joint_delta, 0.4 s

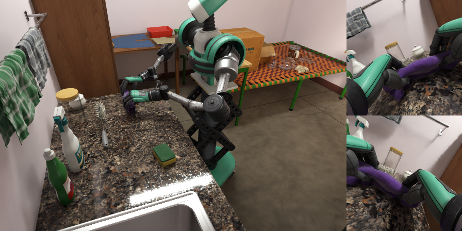R joints 36 47 -63 121 -24 -48 90, 518 -53 186, 60 31 -73, 76 5 65, 8, tips 14 33 125, 21 60 127, 4 52 126, -12 47 122, -28 49 110. L joints 51 51 -78 121 -25 -53 101, 519 62 185, 60 -30 -74, -77 3 -64, 6, tips 16 -34 124, 21 -54 124, 5 -55 124, -13 -58 122, -29 -61 110. Torso joints 295. Base. Camera 606 1126 826, -26 -78 -57, -95 32 -1

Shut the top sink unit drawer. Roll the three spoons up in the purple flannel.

R472510498519470493514492t501509497i500491497m501497498r500500500l500501500 L489507481517469481520494t500489497i500502499m500500500r500503499l502502500
